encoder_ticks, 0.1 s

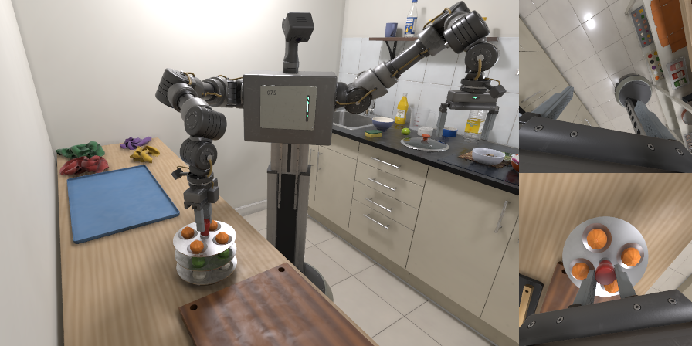R joints 103 12 -117 67 -72 21 63, 636 -180 166, 0 0 -100, -99 14 0, 33. L joints -8 133 8 106 -73 40 119, 388 528 389, 0 0 -100, 0 -100 0, 110. Torso joints 806. Base. Camera 1352 101 643, -91 -16 -39, -17 99 0
3220,2188,711,2806,1230,2290,2763,33,1958,3566,2144,3255,1212,2506,3398,110,806,0,0,2048

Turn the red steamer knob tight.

3216,2188,715,2800,1222,2288,3091,28,1959,3566,2145,3256,1212,2506,3400,110,806,0,0,2048
